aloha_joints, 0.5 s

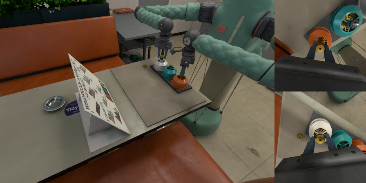R joints 82 54 -81 131 88 -95 44, 578 -183 868, 0 0 -100, -54 84 0, 37. L joints 86 36 -85 122 88 -94 -152, 611 39 867, 0 0 -100, -84 -53 0, 27. Torso joints 642. Base. Camera 1242 450 1351, -43 -60 -68, -82 57 1
[1.493, 0.636, -1.487, 2.134, 1.532, -1.635, -2.654, 0.24, 1.437, 0.939, -1.419, 2.283, 1.534, -1.653, 0.760, 0.33, 0.642, 0.000, 0.000, 0.000]

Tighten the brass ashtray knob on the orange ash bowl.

[1.486, 0.635, -1.481, 2.134, 1.530, -1.638, -2.387, 0.38, 1.435, 0.937, -1.420, 2.281, 1.534, -1.654, -0.285, 0.33, 0.643, 0.000, 0.000, 0.000]
